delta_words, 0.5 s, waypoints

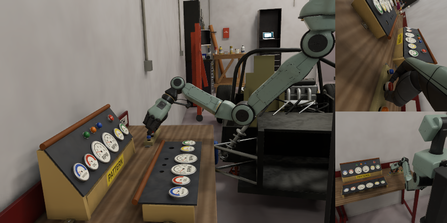R -98 407 1336, -44 87 21, -42 0 -91, 11, tips 20 35 148, 20 79 150, 8 51 86, -13 48 76. Base. Camera 450, -1 23 97, 100 5 0

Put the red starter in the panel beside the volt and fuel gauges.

R up 30 close 11t502515496i502485496m500500493r500501495 B500500500
